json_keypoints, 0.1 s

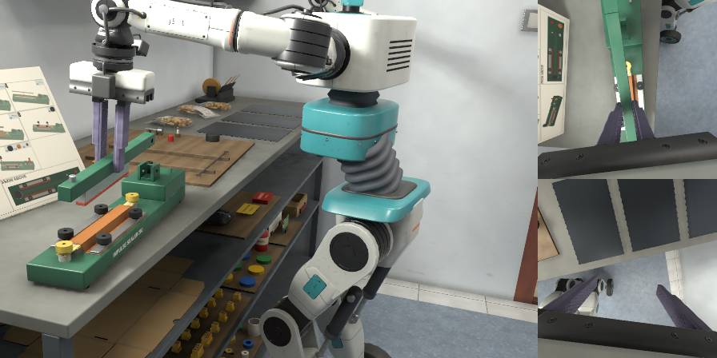R 360 -399 198, 0 0 -100, -13 -99 0, 128. L 212 662 150, 8 2 -100, -92 -38 -8, 22. Base. Camera -488 1312 428, 48 -82 -30, -85 -52 5
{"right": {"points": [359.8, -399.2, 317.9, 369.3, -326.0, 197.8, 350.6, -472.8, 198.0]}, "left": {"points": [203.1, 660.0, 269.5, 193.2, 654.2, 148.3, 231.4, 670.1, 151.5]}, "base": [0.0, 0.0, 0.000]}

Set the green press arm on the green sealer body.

{"right": {"points": [359.7, -399.4, 317.8, 369.2, -326.2, 197.7, 350.5, -473.1, 198.0]}, "left": {"points": [197.7, 674.4, 255.3, 199.3, 674.3, 134.9, 218.0, 681.2, 136.8]}}
